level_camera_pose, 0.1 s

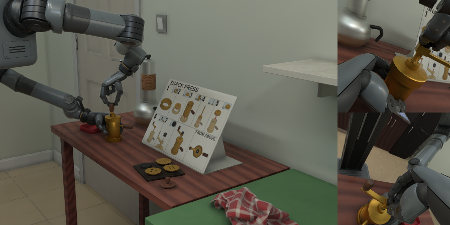R -236 450 1790, 1 100 0, -100 1 -7, 13, tips 13 32 123, 25 61 124, 6 62 124, -14 43 56. L -237 574 1796, 54 47 -70, -79 0 -61, 49, tips 17 -13 123, 26 -78 125, 6 -79 124, -14 -43 57. Base. Camera 616, 0 27 96, 100 0 0
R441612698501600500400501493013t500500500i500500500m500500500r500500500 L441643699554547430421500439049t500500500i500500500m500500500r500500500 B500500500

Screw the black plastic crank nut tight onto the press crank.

R441613698501600500405501530000t508537481i499483493m500479490 L441643699554547430421500439035t507457487i499521496m499522493
